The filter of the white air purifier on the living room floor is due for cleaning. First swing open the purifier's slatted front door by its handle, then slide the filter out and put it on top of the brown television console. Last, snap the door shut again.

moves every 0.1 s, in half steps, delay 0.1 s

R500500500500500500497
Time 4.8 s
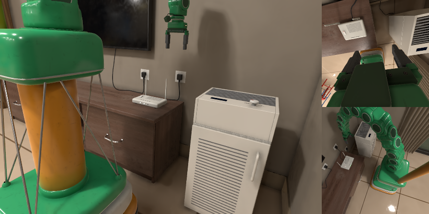C520 R520510520501600500586500450094e492389492

R507504489503500497500
R519508472506500491496
R533516450510500484500
R540522429511500480494
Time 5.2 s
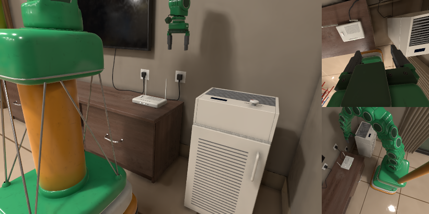C520 R524512515505600504586497450087e493389490

R548524419514500477500
R550528413516500475495
R550528413516500475500
R548528411516500475494
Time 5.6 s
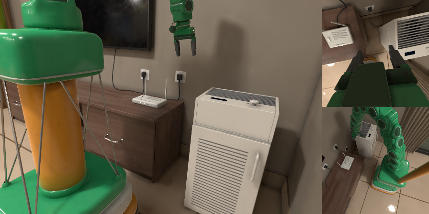C520 R534518497523596515585488449076e497391475

R546528410516498477500
R546528410518498478494
R545528408517498480500
R543526408515498481494
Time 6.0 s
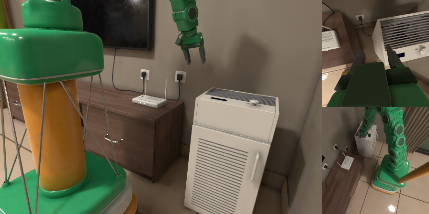C520 R545525478538589527583480448064e507399453

R543524408516498483500
R539526407516496485495
R533528405515496487500
R531528405513496489496
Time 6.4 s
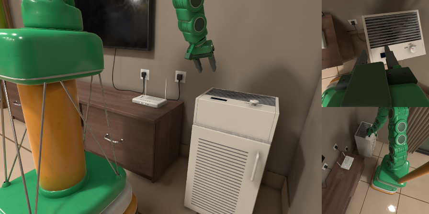C520 R554531457546580538582477448053e518410423

R530528402513498491500
R529532404510498494500
R529536406507496498500
R529538406504498499500
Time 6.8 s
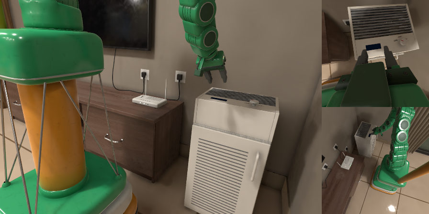C520 R560538436549574546583477449049e521423389

R526548410501498502500
R528556412499500506497
R531566415496502509500
R533572422495502513500
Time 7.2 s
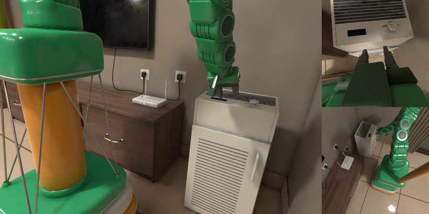C520 R566549416546574549584481450046e520436366

R534574428494502515500
R537578433494502515500
R537580439496504516500
R537582441496504516497
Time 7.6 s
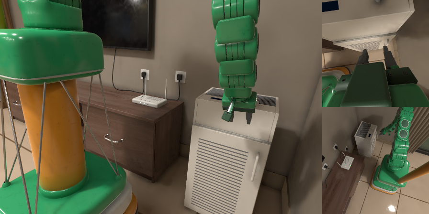C520 R574566400537580547586490450046e532446366

R538578445495502513500
R533576450495502513500
R528562460496502509500
R521546472497502505500
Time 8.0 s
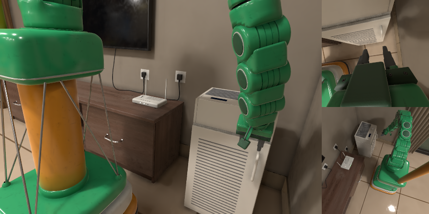C520 R581584388526585545587499450043e539462363

R516524485497502503500
R507510498498502501500
hold
hold
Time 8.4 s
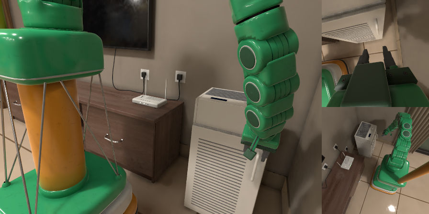C520 R583589385525587543586501450043e540470360

R501498502
hold
hold
R501498502
hold
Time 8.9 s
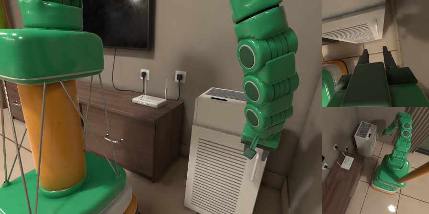C520 R583589385525587543586500449043e540469360

hold
R501502502
R508516508
R518532519500500500497
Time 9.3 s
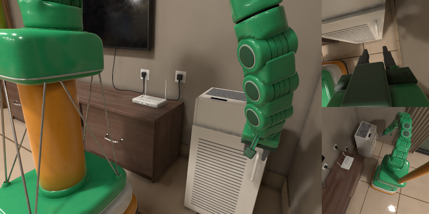C520 R583589386525587543586500449043e540469361

R530550528
R539564534500498498500
R536568538
R537560536499500498500
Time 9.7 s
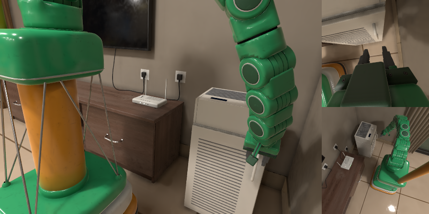C520 R589600391524587544587501451040e543482365

R528550529
R521536526499500498497
R517532525
R517530525
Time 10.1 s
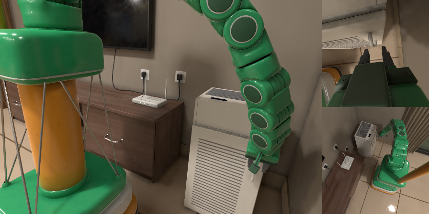C520 R596611398524587544587501452037e546495372

R515526524
R512522519
R507514512
hold
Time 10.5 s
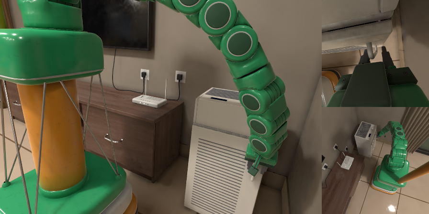C520 R599616404524587544587500452037e547502377

hold
R500500500500500500463
hold
hold
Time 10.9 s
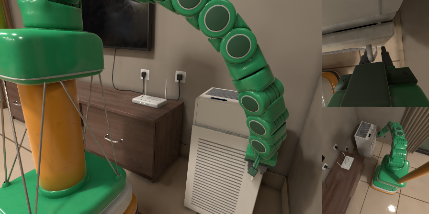C520 R599617404524587544587500451027e547502377

hold
R505498495500502500500
hold
hold
R495498486500506500500
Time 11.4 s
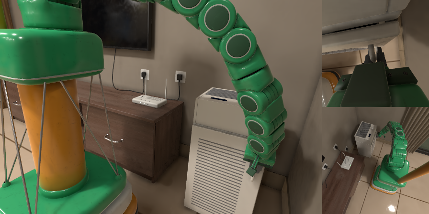C520 R599617405524587544587500451014e547502377

R483496475500512500500
R477496470502516500500e482488465
R473496467502516500500e479488460
R470496464502518500500e475486461
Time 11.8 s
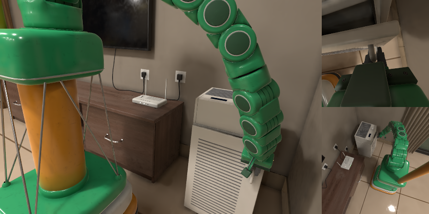C520 R595617400529587541582500443014e545501374

R462494460502522500500e469484459
R454492454500526500500e461482456
R450492453502528500500e457482459
R448492459502526500500e457484465
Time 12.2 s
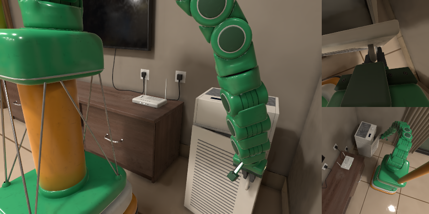C520 R586618390536587535570499429014e537498365

R453490464502522500500e456486471
R460490472500518500500e457488475
R463490475500518500500e454490478
R466490479502516500500e456492479
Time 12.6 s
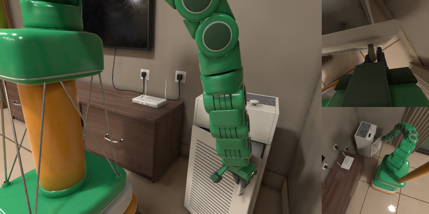C520 R576618383541587528557499418014e527497358

R469488482502512499500e458494479
R471488483500512498500
R471488483500512500500
R473488483502512499500e451498482
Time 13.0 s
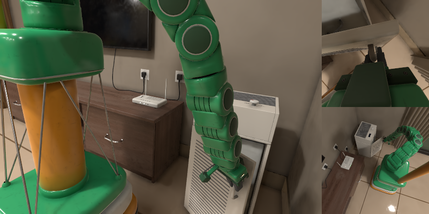C520 R569618379543587523548499412014e517498354

R475486486502512499500e454496485
R471488491502512499500e474486498
R471488491503512497500
R472490487498512500500
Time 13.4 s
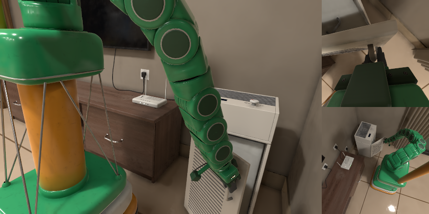C520 R563617377546586521539501408014e507499351

R472494487499510504500
R462492489500516500500
R442490486500524500500e513474546
R432494485500528502500e521478557
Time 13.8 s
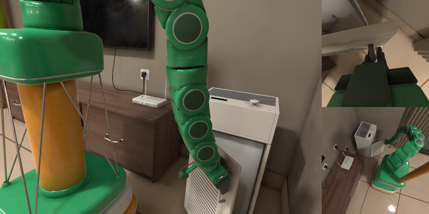C520 R554617374549586514528500404014e511494357

R434494490500528502500e516488560
R433494496499528504500
R428496501499528504500
R422494506500532502500
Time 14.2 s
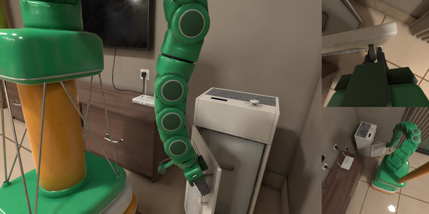C520 R539617372550586503506500400014e513492369

R421496510500532502500
R421498514500532502500
R428496517500530502500e494524601
R436496519500528502500
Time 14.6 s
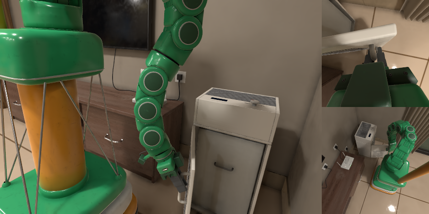C520 R521616374550586490481500402014e512496388

R437492522500526502500
R441492523500524502500e489528594
R445492524500522500500e476526599
R454492522500520500500e477522585
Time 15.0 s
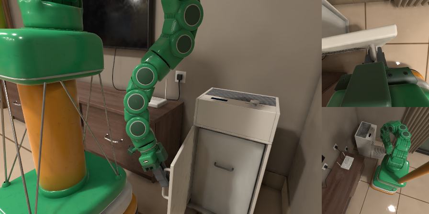C520 R508616379546587481462500407014e511502409

R466488514500514500500e488516559
R482488506e493506529
R494488501500502500500e495500511
Re497498505
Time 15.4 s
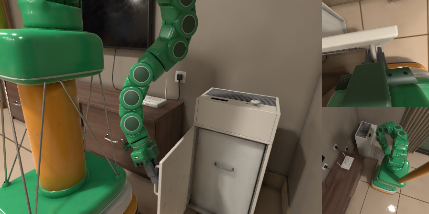C520 R502616382544587477454500411014e508507422

hold
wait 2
R498492501500500500500
hold
R500492500
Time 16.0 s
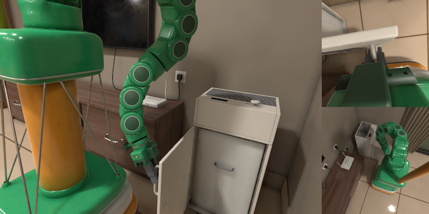C520 R502616382544587477454499411014e508506423

hold
hold
hold
R498492501500500500500
hold
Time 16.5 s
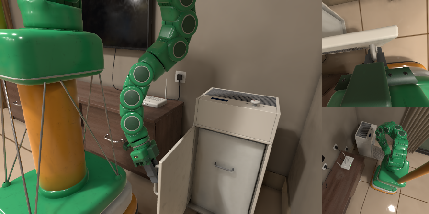C520 R501616382543587477454499411014e508506423

R500492500
hold
R502500499500500500526
hold
